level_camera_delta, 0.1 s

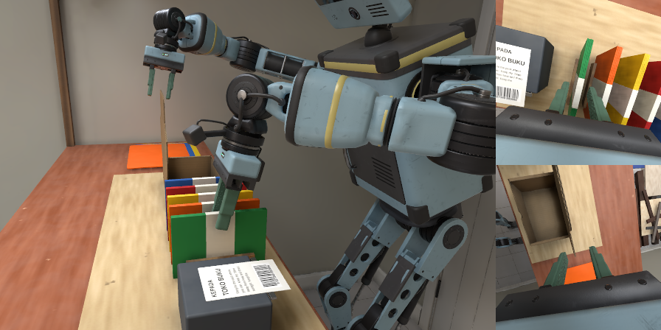R -252 120 1070, -12 95 -28, -95 -19 -26, 41. L -40 269 571, -25 97 -7, -26 0 96, 34. Base. Camera 385, 1 29 96, 100 -3 0

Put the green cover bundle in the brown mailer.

R500500500 L500500500500500500466 B500500500
